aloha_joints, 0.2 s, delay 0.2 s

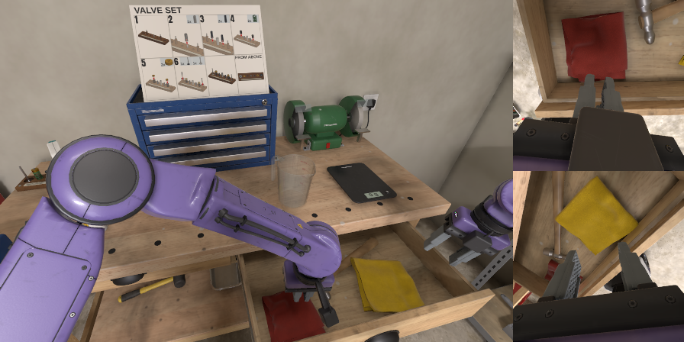R joints 91 63 93 81 -47 -101 -109, 575 -367 941, 10 25 -96, -36 -89 -27, 51. L joints 126 -1 51 99 -45 -62 108, 444 -36 880, 13 3 -99, 21 -98 0, 13. Torso joints 702. Base. Head 10 35. Camera 137 15 1435, 81 14 -57, 18 -98 0
[2.194, -0.011, 0.898, 1.728, -0.778, -1.086, 1.886, 0.14, 1.581, 1.107, 1.626, 1.415, -0.823, -1.756, -1.910, 0.54, 0.702, 0.000, 0.000, 0.000, 0.176, 0.609]

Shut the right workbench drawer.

[2.232, -0.109, 0.948, 1.740, -0.846, -1.067, 1.917, 0.14, 1.582, 1.106, 1.626, 1.415, -0.822, -1.757, -1.909, 0.54, 0.702, 0.000, 0.000, 0.000, 0.176, 0.610]
